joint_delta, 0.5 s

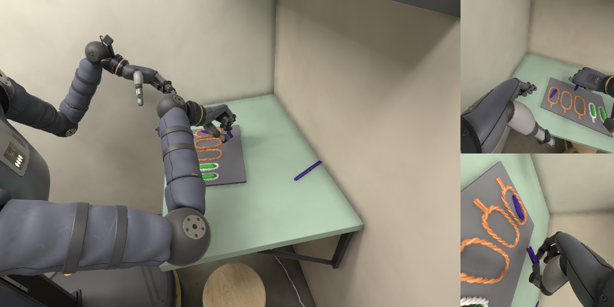R joints 54 13 -65 100 9 -82 7, 596 0 53, 48 -42 -77, 67 74 2, 2, tips 18 33 107, 19 56 109, 7 43 71, -10 40 63, -22 40 58. L joints 10 39 12 130 66 -86 53, 457 231 143, 3 -69 -72, -99 -14 9, 96, tips 15 12 123, 21 -106 124, 4 -106 125, -13 -107 122, -28 -104 102. Torso joints 476. Base. Camera 324 -533 491, 34 69 -65, 86 -51 -10

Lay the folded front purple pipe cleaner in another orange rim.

R485480440523494563465498t500501499i501497498m500500500r500500500l500500500 L499499500500499501499500 B500500500
